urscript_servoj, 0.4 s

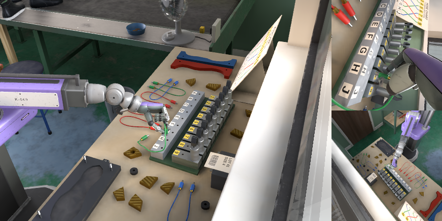R joints -25 85 45 -15 -27 -45, 702 255 100, 67 -35 -65, 46 89 0, 0, tips 19 37 121, 16 62 122, 7 32 70, -8 29 64, -17 31 57. Torso joints 590. Base. Camera 1142 -647 962, -34 71 -61, 92 40 -4
servoj([-0.4371, 1.4792, 0.045, -0.2623, -0.4709, -0.7863])
rq_move(255)
set_thumb([0.019, 0.037, 0.121])
set_index([0.016, 0.062, 0.122])
set_middle([0.007, 0.032, 0.070])
set_ring([-0.008, 0.029, 0.064])
set_little([-0.017, 0.031, 0.057])
set_torso([0.590])
set_base([0.000, 0.000, 0.0000])

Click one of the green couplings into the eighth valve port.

servoj([-0.4412, 1.4611, 0.050, -0.3007, -0.4600, -0.7690])
set_thumb([0.018, 0.042, 0.120])
set_index([0.016, 0.057, 0.121])
set_middle([0.007, 0.032, 0.073])
set_ring([-0.009, 0.029, 0.065])
set_little([-0.016, 0.031, 0.059])
set_base([0.000, 0.000, -0.0001])
